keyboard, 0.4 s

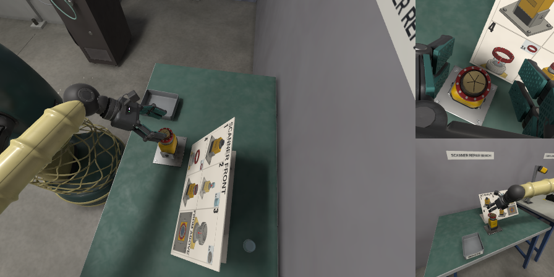R -152 595 346, 74 67 6, 8 0 -100, 79. Camera 813, 1 89 45, 100 -2 0

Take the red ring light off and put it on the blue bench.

> d9 f40 w5 x1
